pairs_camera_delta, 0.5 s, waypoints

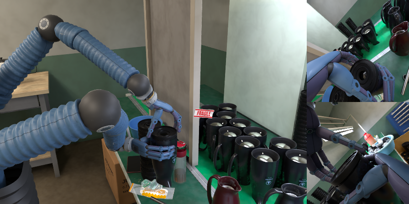R 58 169 1139, 97 -13 22, 25 35 -90, 115, tips 13 -30 137, 22 101 144, 5 99 144, -11 101 138. L 42 125 1112, 1 94 33, -90 15 -41, 116, tips 15 27 139, 23 -111 142, 6 -111 142, -11 -112 138. Camera 1574, -4 -93 -37

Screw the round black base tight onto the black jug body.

R: position x=+1 y=-1 z=+0 rotation rx=-0.1 ry=+0.0 rz=+0.1 grip=-15 thumb thumb_x=+2 thumb_y=+16 thumb_z=+6 index index_x=+0 index_y=-15 index_z=+1 middle middle_x=+1 middle_y=-9 middle_z=+0 ring ring_x=+1 ring_y=-7 ring_z=+0 | L: position x=+4 y=-1 z=+2 rotation rx=-0.8 ry=-58.0 rz=-20.8 thumb thumb_x=+0 thumb_y=+0 thumb_z=+0 index index_x=+0 index_y=+0 index_z=+0 middle middle_x=-1 middle_y=+1 middle_z=+0 ring ring_x=+0 ring_y=+0 ring_z=+0
